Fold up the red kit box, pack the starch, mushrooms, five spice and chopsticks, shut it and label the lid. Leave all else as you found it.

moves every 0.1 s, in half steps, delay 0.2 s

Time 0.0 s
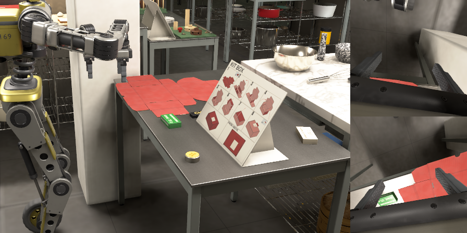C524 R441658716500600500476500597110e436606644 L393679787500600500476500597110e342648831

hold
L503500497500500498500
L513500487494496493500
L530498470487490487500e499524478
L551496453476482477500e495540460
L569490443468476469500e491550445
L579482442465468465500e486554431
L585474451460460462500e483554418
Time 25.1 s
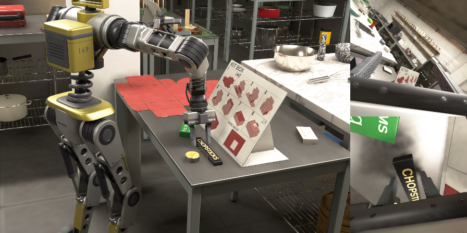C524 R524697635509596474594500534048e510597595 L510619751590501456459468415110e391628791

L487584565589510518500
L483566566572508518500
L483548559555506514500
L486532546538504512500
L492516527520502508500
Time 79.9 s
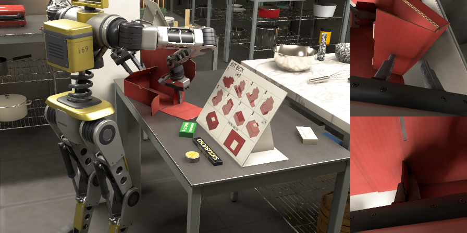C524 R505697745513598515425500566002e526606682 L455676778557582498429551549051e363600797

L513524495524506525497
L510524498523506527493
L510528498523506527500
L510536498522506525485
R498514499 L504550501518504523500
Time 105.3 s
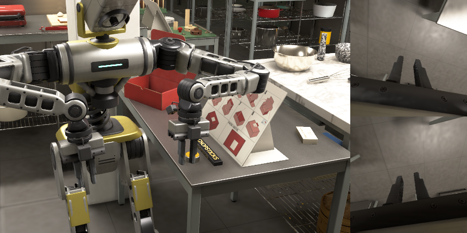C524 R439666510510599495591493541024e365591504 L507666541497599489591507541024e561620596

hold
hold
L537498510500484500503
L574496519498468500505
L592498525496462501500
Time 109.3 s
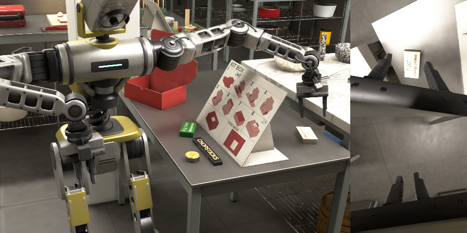C524 R439666510510599495591493541024e365591504 L628669645518598498403518517070e551594663

L488528544498478500500
L495510515500492500503
hold
hold
hold
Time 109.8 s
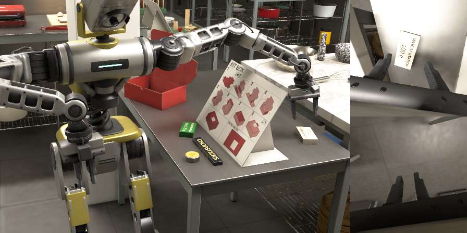C524 R439666510510599495591493541024e365591504 L626675655518598500402518499073e550595665

hold
L510540489500502500500
L520578481500504500500
L523584482
L515566492
L508554498
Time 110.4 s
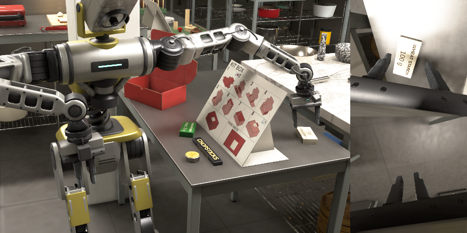C524 R439666510510599495591493541024e365591504 L629687653517599499401517501073e555601658

L508546500
L506526501
hold
hold
L500500500500500500460
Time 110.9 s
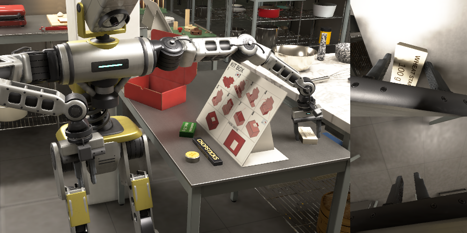C524 R439666510510599495591493541024e365591504 L631697652518598500402518501073e559606651

L500502500500500500460
L500502500500500500460
L500502500500500502490
L500502500500500502490
L500502500500500500490
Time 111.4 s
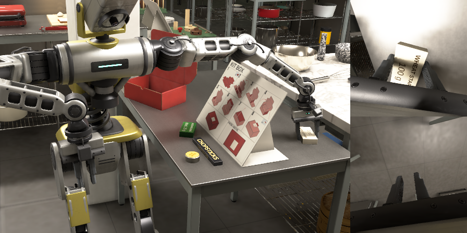C524 R439666510510599495591493541024e365591504 L631696652517598500402517501059e559606651

hold
hold
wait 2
L496464499
L492424500
L492402502
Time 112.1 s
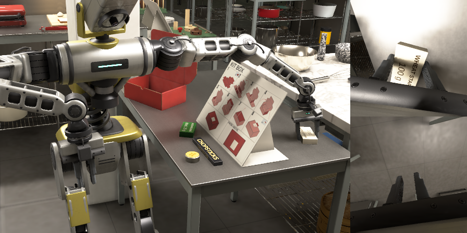C524 R439666510510599495591493541024e365591504 L631696652517598500402517502059e558605653

L492410500
L496444501
hold
hold
hold
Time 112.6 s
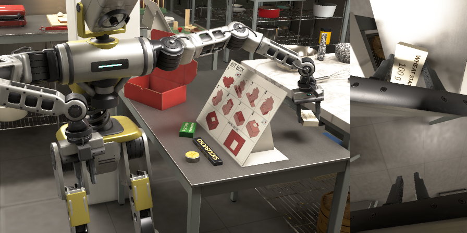C524 R439666510510599495591493541024e365591504 L629677653517598500402517501059e552597662

L497468478502516500500
L494436456502532500500
L489426443504538499500
L485436436502538500500e492492510
L481444428502538500500
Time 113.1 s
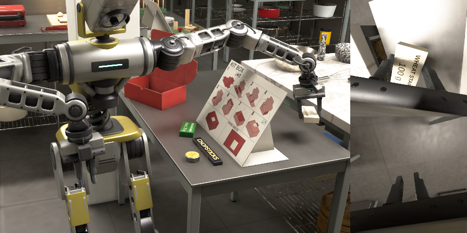C524 R439666510510599495591493541024e365591504 L628666645518598498404518520059e550594664

L477446427502538500500
L472450426502538500500
L468456425502538500500
L464462424502538500500
L459466423502538500500
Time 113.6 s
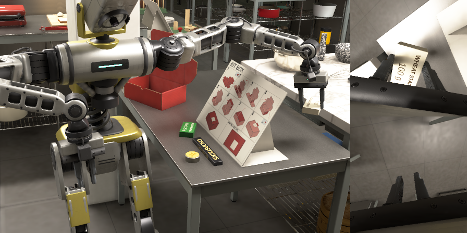C524 R439666510510599495591493541024e365591504 L622654628517598494415518549059e549593665

L455470422502538500500
L451476423502538500500
L448480426500538500500e508510492
L444484429500538500500e508512492
L442488429502538500500e511510487
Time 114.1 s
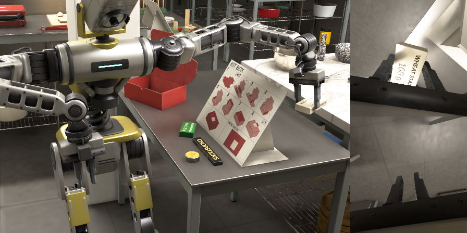C524 R439666510510599495591493541024e365591504 L609645606515598490440517578059e551593663

L439490432502536500500e513510485
L435494435502538500500
L433496436502538500500
L430500439502538500500
L428502441502538500500
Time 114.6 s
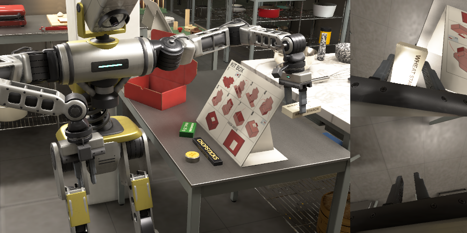C524 R439666510510599495591493541024e365591504 L592643588512598487471516594059e554596659

L427504443502538500500
L427506443502538500500
L426508448502538500500
L424508450502538500500
L422508451502538500500
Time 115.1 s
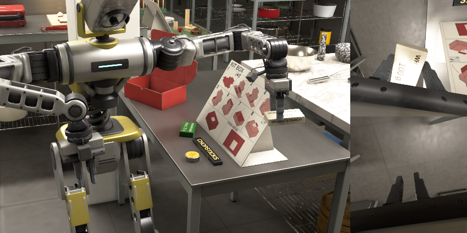C524 R439666510510599495591493541024e365591504 L574644574509599486502514599059e559600651

L421508453502538500500
L421510455502538500500
L421510455502538500500
L420510455502536500500
L420510457500536498500e510526430
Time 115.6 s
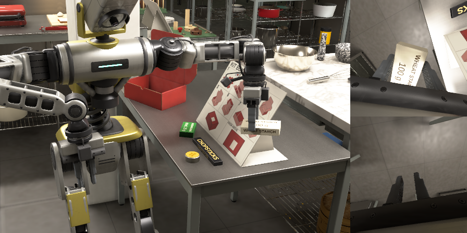C524 R439666510510599495591493541024e365591504 L554647562504599486537512592059e564608637

L418510460500538498500e508522430
L419510462502538500500
L417510462502538500500
L417510462502538500500
L417512464502538500500
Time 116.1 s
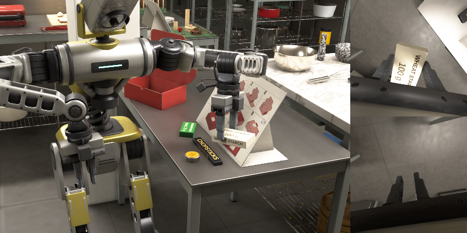C524 R439666510510599495591493541024e365592504 L532649551501599486566510575059e565616616

L420514466501538498500
L422524467501538498500
L432532473502536500500
L459522485502522500500
L486508495500508500500
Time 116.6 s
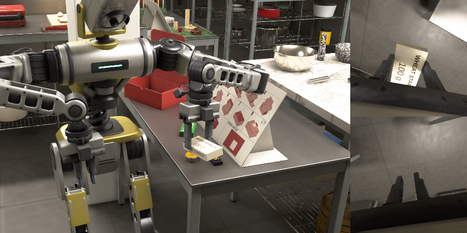C524 R439666510510599495591493541024e365592504 L510654542498599489588507547059e560622595

hold
hold
hold
hold
B498500503
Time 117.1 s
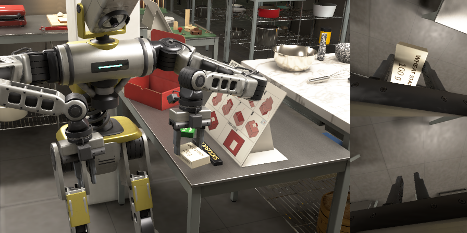C524 R439666510510599495591493541024e365592504 L507656540497599489591507541059e559623593

B493500510
B486500521
B479499532
B473499543
R500500502 L500498502 B467498552
R502500501 B461498561
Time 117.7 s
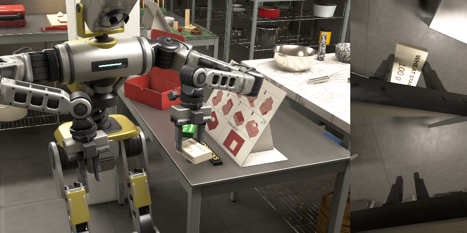C524 R443666517510599496588493548024e371592506 L509657551498599489588507548059e556623612

B457498568
L499498502 B453497573
B451496577
B449496579
B449496580
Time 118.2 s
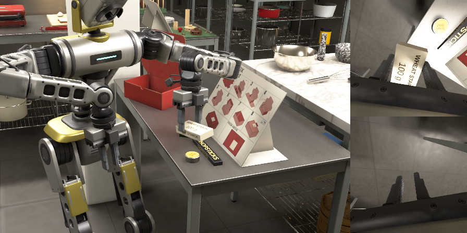C524 R454666540511599498573493568024e387592512 L509656590500599489573507567059e539623662

B450496579
B452497577
B454497573
L500500500 B457497567
B462498560
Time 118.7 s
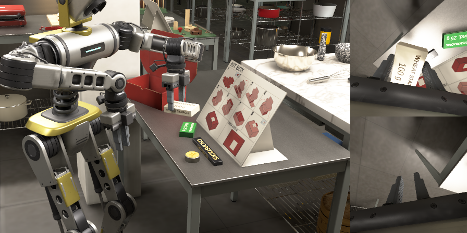C524 R458666574511599502549493587024e402592524 L494656638504599489549507587059e504623712

B467498552
B473499543
R500500498 L501500498 B480499532
B487500521
B494500510
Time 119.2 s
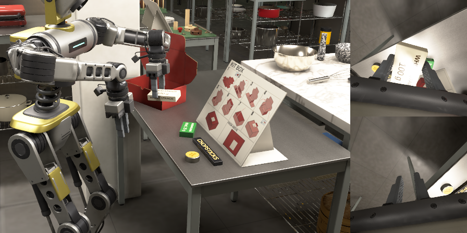C524 R455666591510599503533493594024e409592534 L480656661506599490533507594059e476623737

L501500498 B499500506
B501500512
R500500498 B500500525
R500500502 B499500537
L499498502 B499500547
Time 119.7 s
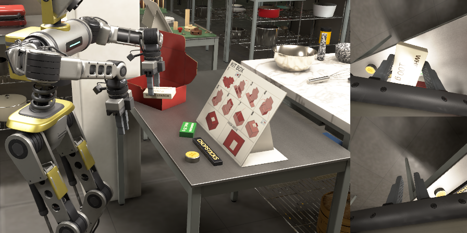C524 R456666595510599504528493596024e414592536 L478656666506599491528507596059e471623741

B500500556
L500500502 B500500564
B500500571
B500500576
B500500578
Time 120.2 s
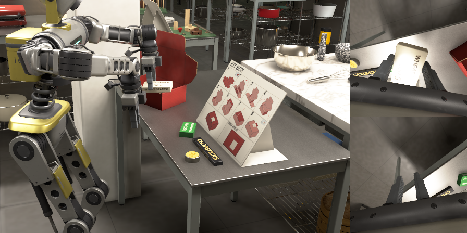C524 R467666612509599506509493599024e439592546 L474656686508599492509507599059e450623759

B500500579
B500500579
B500500578
B500500574
B500500568
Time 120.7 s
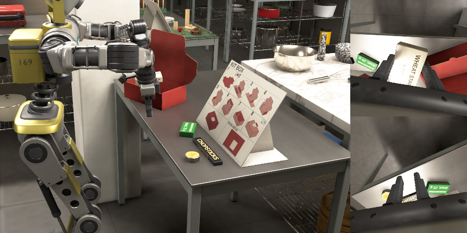C524 R476666639507599508480493598024e468592567 L461656712510599495480507598059e417623775

B500500561
B500500553
B500500544
B500500533
B500500521
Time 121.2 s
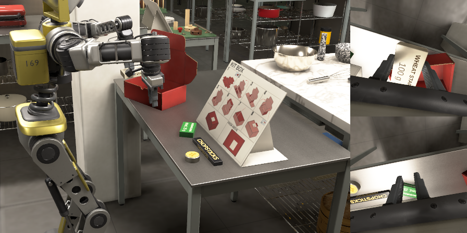C524 R477666661505599510458493590024e485592588 L447656729511599497458507590059e391623780

B501500510
R501500498 L501498498 B505500509
B514501521
R500500502 B526501538
L501502506 B537502554
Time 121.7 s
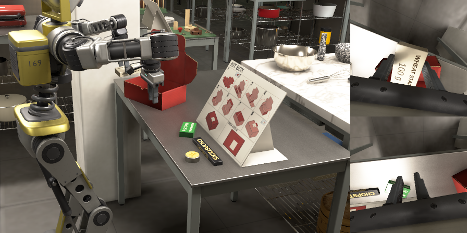C524 R479666669504599510451493587024e492592596 L443656734511599498451507587059e386623782

L501502504 B544502564
B547503568
B546503566
B541502560
B533501549
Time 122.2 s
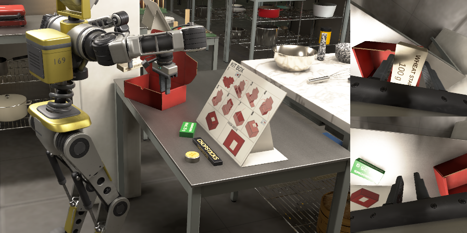C524 R492666705502599511433493573024e521592636 L442656760511599501433507573059e375623793

B523501534
B511501516
R499500496 L500498498
hold
hold
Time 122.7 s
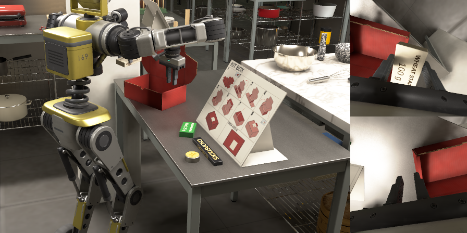C524 R495666722500599511425493566024e531592657 L440657772511599501425507566059e370623797

hold
hold
hold
R514506456495488503512 L528526489500500502500
R528514411491476504525 L557552478499498504500
